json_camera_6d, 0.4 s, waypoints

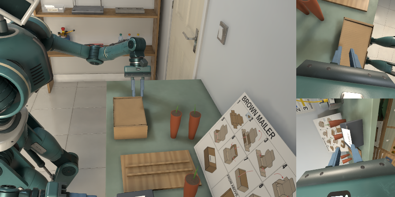R -156 287 721, 92 19 35, -34 82 46, 33. L -44 -20 1151, 1 99 15, -99 3 -13, 24. Base. Camera 1609, 5 -83 -55
{"right": {"position": [-0.156, 0.287, 0.721], "rotation": [0.204, 0.547, -0.812, -0.345, 0.817, 0.463], "gripper": 0.033}, "left": {"position": [-0.044, -0.020, 1.151], "rotation": [0.132, 0.144, -0.981, -0.991, 0.032, -0.129], "gripper": 0.024}, "base": [0.000, 0.000, 0.000]}

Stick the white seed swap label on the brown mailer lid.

{"right": {"position": [-0.153, 0.294, 0.724], "rotation": [0.204, 0.547, -0.812, -0.321, 0.821, 0.472], "gripper": 0.033}, "left": {"position": [-0.045, -0.020, 1.150], "rotation": [0.132, 0.144, -0.981, -0.991, 0.031, -0.129], "gripper": 0.024}, "base": [0.000, 0.000, 0.000]}
